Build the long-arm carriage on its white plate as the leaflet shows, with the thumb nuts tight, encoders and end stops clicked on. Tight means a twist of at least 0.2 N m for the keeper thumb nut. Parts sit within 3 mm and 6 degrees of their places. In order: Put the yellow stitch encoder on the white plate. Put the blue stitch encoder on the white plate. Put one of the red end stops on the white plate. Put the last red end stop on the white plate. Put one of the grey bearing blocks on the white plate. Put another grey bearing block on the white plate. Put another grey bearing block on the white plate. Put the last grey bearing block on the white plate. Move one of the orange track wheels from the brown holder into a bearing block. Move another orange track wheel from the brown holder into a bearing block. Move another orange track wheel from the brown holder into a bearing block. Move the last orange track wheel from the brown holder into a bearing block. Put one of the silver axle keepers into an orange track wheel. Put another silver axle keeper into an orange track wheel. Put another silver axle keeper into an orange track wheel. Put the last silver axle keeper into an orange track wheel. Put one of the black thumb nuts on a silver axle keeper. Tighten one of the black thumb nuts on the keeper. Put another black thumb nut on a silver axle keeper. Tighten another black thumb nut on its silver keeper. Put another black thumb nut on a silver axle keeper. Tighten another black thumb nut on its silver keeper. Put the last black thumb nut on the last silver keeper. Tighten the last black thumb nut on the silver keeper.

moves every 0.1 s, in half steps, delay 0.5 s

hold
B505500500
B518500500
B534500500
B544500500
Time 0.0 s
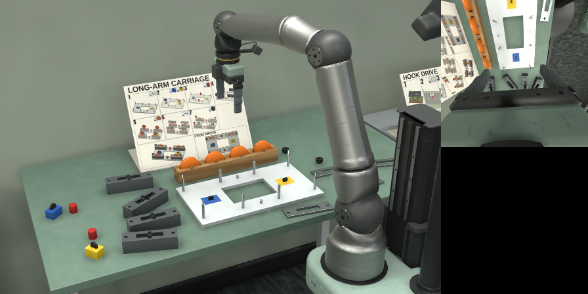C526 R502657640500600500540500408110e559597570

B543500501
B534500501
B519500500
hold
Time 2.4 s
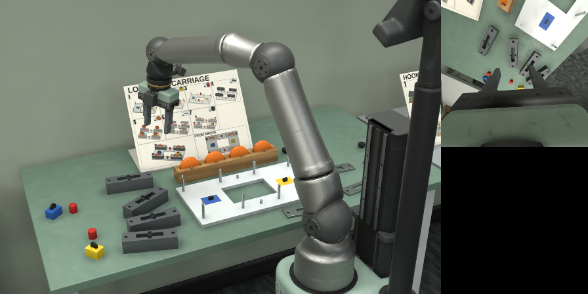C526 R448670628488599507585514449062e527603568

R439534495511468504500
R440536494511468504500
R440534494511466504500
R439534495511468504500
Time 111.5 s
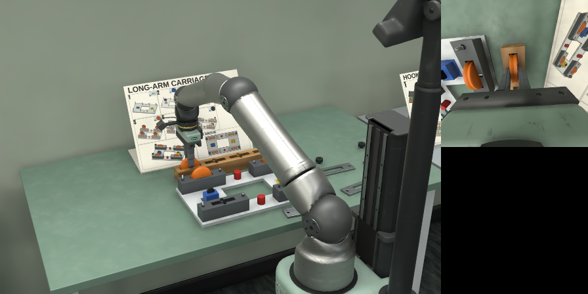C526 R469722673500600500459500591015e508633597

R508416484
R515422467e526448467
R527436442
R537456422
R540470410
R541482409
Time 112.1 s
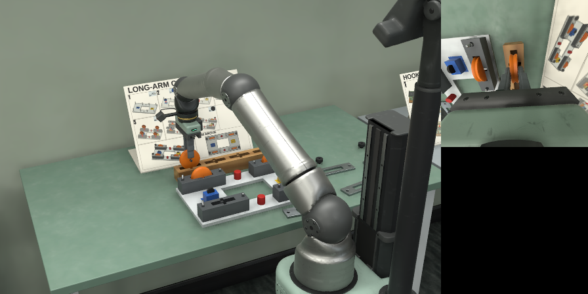C526 R469713672500600501459499591015e510631596

R543492407
R543500407
R543506407
R541512409
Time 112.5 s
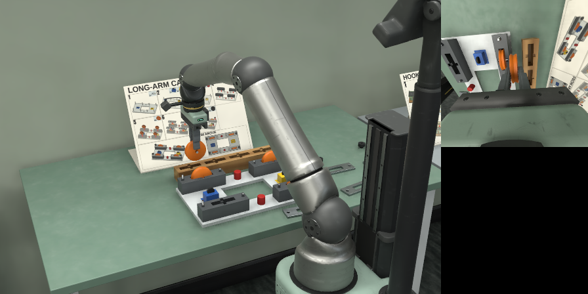C526 R476700658499600501459499591015e517616584

R541520409
R540530415
R531538433
R520540454
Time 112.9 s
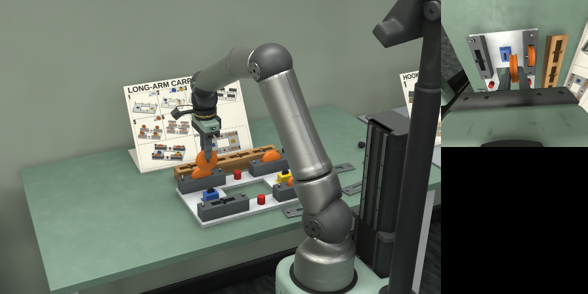C526 R485699637499600501459499591015e526603568

R511524478
R505506493
hold
hold
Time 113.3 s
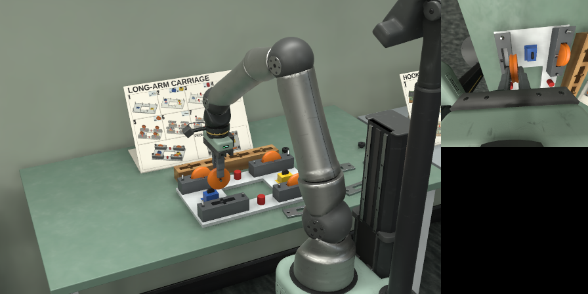C526 R494705618500600501459499591015e536596556

R497506501
R497516501
R500534500
R500546500e483510526
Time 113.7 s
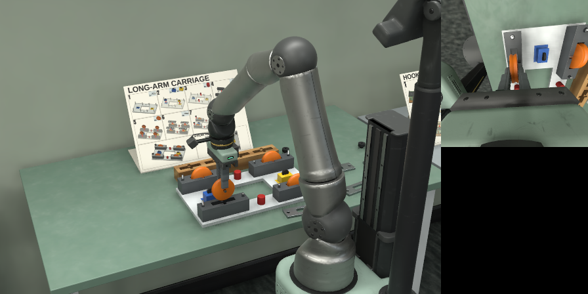C526 R496709613500600500459500591015e538596554

R499542502e486508525
R500530500
R501518498
R500510500
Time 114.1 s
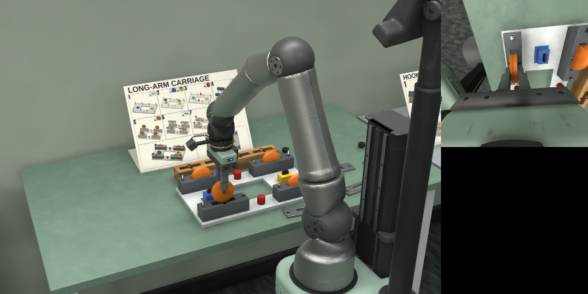C526 R496712614500600500459500591015e536596555

R500504500
hold
hold
R500504500500500500514
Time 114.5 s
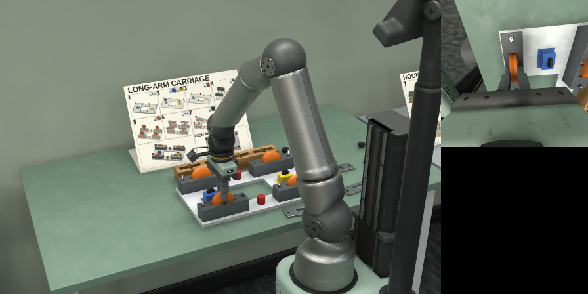C526 R496720613500600500459500591015e533598559

R500504500500500500513
hold
hold
R504480501
R510448502
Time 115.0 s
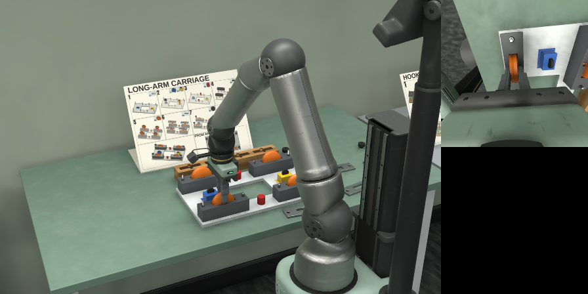C526 R496721614500600500459500591017e532598560

R535440503500502500500
R575460506500504500500
R600482509500506500532
R606492510500506500500
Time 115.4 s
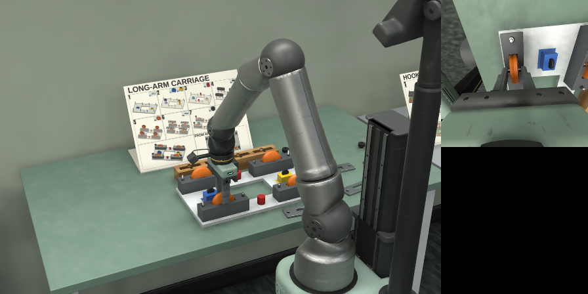C526 R496721614500600500459500591028e532599560

R606502510500506500500
R608508509500506500500
R606516510499506497500
R604522509499506497500
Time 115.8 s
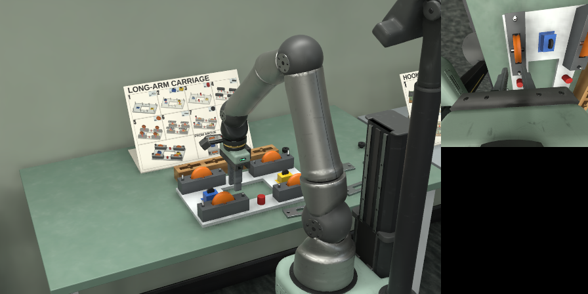C526 R508710615500600501461499592028e541595554

R601532510500506500500
R598542509500506500500
R581552508501506498500
R554556504501504498500
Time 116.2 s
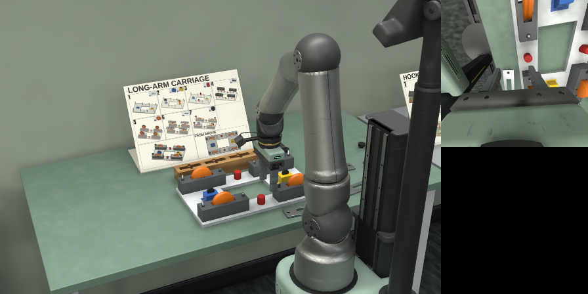C526 R532711617499600500466499594060e550593551

R530544501501502498500
R510520502
hold
hold
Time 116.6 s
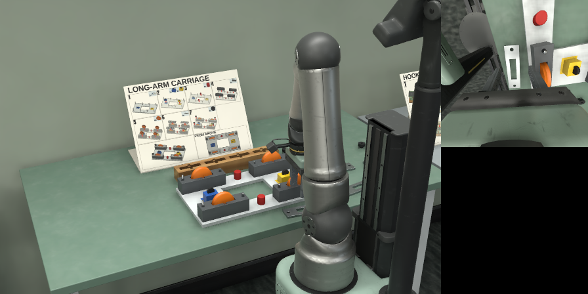C526 R554719619499600500470500595060e551594556

R500522500
R500542500
R499538502e499514536
R500524500
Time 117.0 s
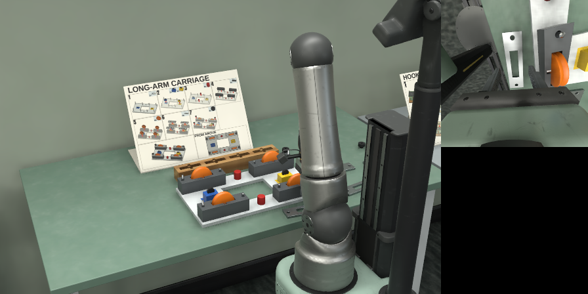C526 R560727620500600500471500596060e549597565

R500514500
R498508499
hold
hold
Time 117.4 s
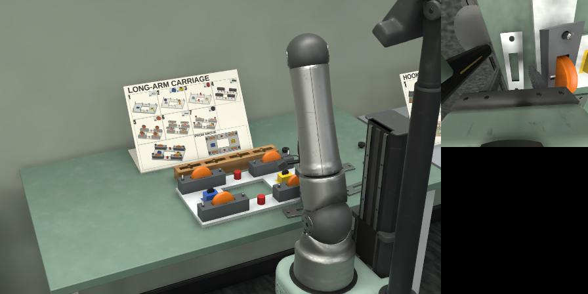C526 R560733620500600500471500596060e547599570

R499500502500500500460
R500500500500500500460
R500500500500500500460
R500500500500502500490
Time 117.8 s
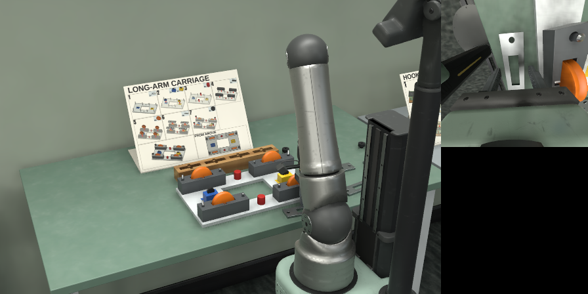C526 R560736620500600500471500596060e547600573

R500500500500502500490
R500500500500500500490
hold
hold
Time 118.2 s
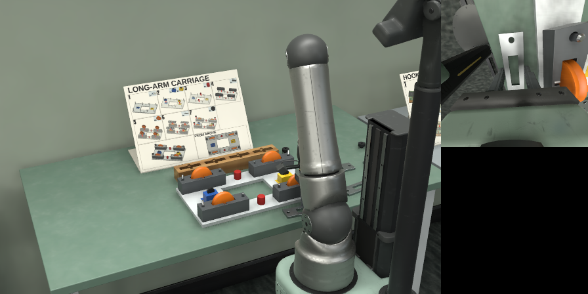C526 R560736620500600500471500596041e547600573

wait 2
R489466500500498500500
R475432499
R451426493500496500500
R428436493498494499500
R412448493498494499500
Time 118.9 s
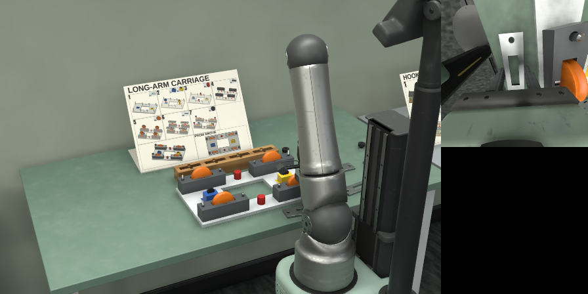C526 R560736620500600500472500596041e547600573

R409458492500496500500
R405466490499496502500
R400472491499494502500
R400478491500494500500
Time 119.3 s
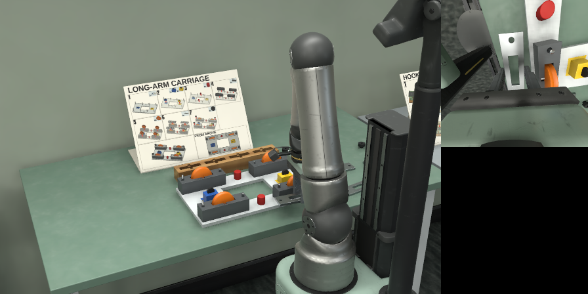C526 R551722619500600500469500595041e548596561

R400482491500494500500
R398488492499494502500
R400496493499494502500
R415508492
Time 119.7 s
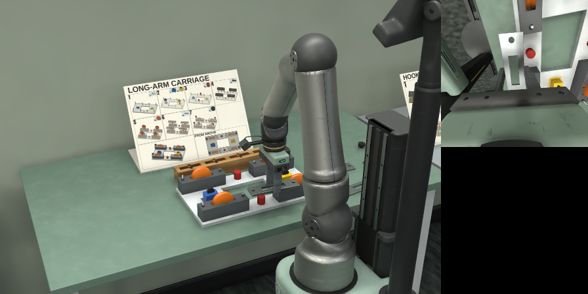C526 R530713617500600500466500594041e548594553

R434516493502496501500e471510519
R465514497
R492504499
hold
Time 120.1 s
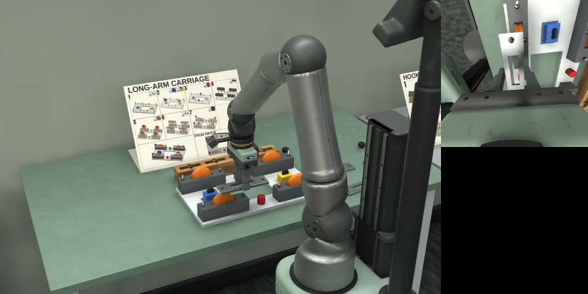C526 R508710615500600500461500592041e542594552

hold
hold
hold
hold
